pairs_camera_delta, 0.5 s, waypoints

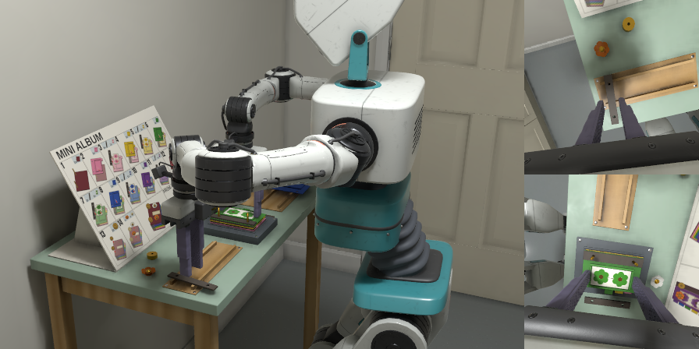R -57 86 1681, -1 93 36, -91 -16 37, 87. L -150 194 1406, -1 93 36, 49 -31 81, 30. Base. Camera 728, 0 -93 -36

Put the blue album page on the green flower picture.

R: position x=+5 y=-29 z=-1 rotation rx=+0.0 ry=+3.2 rz=+1.3 | L: position x=+0 y=+0 z=+0 | base forward=+0 left=+0 turn_left=+0.0
